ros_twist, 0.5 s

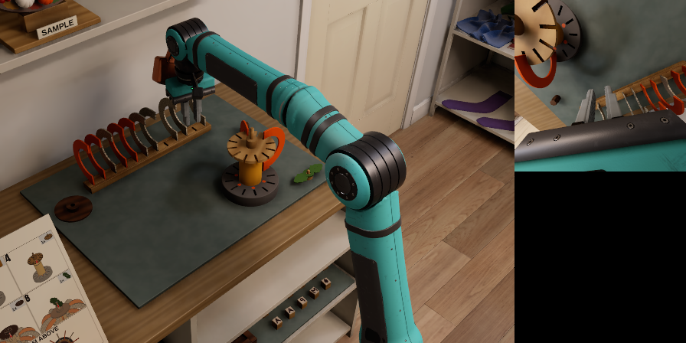R 803 51 180, 2 -1 -100, 12 99 -1, 18. Base. Camera -365 741 1176, 60 -46 -65, -59 -81 3

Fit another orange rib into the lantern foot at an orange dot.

twist: {linear: {x: 0.138, y: 0.181, z: -0.010}, angular: {x: 0.00, y: 0.10, z: 0.36}}
gripper: {position: 0.018}
cmd_vel: {linear: {x: 0.000, y: 0.000}, angular: {z: 0.000}}
